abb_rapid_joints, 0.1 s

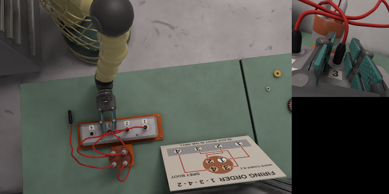R joints 109 17 -20 116 -147 -90 14, 615 -669 103, 57 -82 1, -83 -56 2, 29. Torso joints 709. Camera 779 -643 1175, -8 16 -98, 89 45 0
MoveAbsJ [109.4,16.8,-19.9,116.1,-147.5,-89.5,14.1], vmax, fine, tool0;
g_MoveTo 28.9;
Set_torso [709.2];

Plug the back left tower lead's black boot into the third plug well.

MoveAbsJ [109.4,16.9,-19.9,116.1,-147.6,-89.4,14.2], vmax, fine, tool0;
g_MoveTo 34.1;
